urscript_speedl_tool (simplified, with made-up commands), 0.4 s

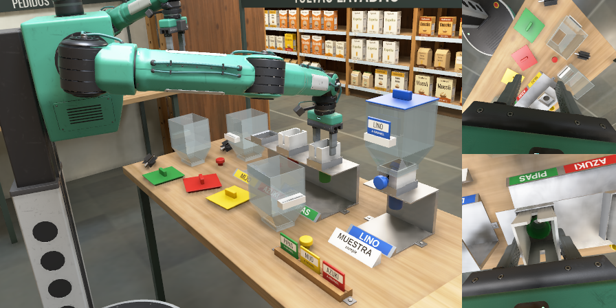R 260 519 1328, 0 100 -1, -53 1 85, 59. L -216 224 1652, 0 100 0, 49 0 87, 60. Base. Camera 710, -3 36 93, 100 8 0

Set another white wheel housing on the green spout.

right: speedl(in_tool([0.001, -0.001, 0.001, 0.00, 0.00, 0.00]), a=5)
right: rq_move(83)
left: speedl(in_tool([0.000, 0.000, 0.000, 0.00, 0.00, 0.00]), a=5)
left: rq_move(117)
set_base([0.000, 0.000, 0.000])
